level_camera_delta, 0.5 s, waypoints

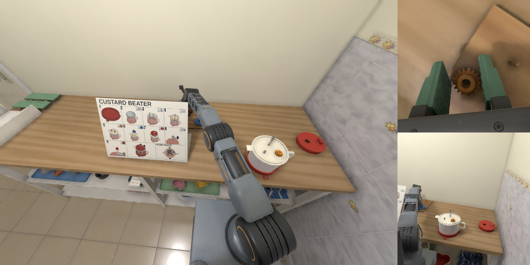R -105 585 721, -34 83 44, 79 0 62, 34. Base. Camera 627, 0 76 65, 100 0 0

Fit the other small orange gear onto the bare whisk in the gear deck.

R500500500500500500466
